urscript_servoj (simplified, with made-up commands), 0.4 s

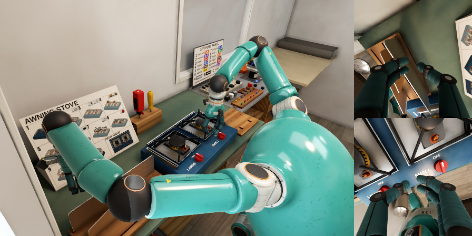R joints 157 64 -106 130 -60 70 23, 353 -93 139, -2 -1 -100, -45 -89 2, 14, tips 0 -16 145, 12 15 146, -12 15 146. L joints 122 86 -84 72 -75 99 -21, 560 444 153, -6 -2 -100, 82 -57 -4, 16, tips 0 17 145, 12 -16 146, -12 -16 147. Torso joints 347. Base. Camera 47 699 752, 44 -71 -55, -83 -56 5
right: servoj([2.7394, 1.1144, -1.8431, 2.2708, -1.0410, 1.2156, 0.4001])
right: rq_move(226)
right: set_thumb([0.000, -0.016, 0.145])
right: set_index([0.012, 0.015, 0.146])
right: set_middle([-0.012, 0.015, 0.146])
left: servoj([2.1344, 1.5018, -1.4711, 1.2488, -1.3060, 1.7284, -0.3722])
left: rq_move(223)
left: set_thumb([0.000, 0.017, 0.145])
left: set_index([0.012, -0.016, 0.146])
left: set_middle([-0.012, -0.016, 0.147])
set_torso([0.347])
set_base([0.000, 0.000, 0.0000])

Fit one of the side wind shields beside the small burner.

right: servoj([2.6557, 0.8631, -1.6914, 2.0200, -0.9973, 1.2857, 0.7682])
right: rq_move(219)
right: set_thumb([0.000, -0.018, 0.145])
right: set_index([0.012, 0.016, 0.146])
right: set_middle([-0.012, 0.016, 0.146])
left: servoj([2.1345, 1.5027, -1.4709, 1.2499, -1.3052, 1.7284, -0.3720])
left: rq_move(222)
left: set_thumb([0.000, 0.016, 0.146])
set_base([0.000, 0.000, -0.0001])
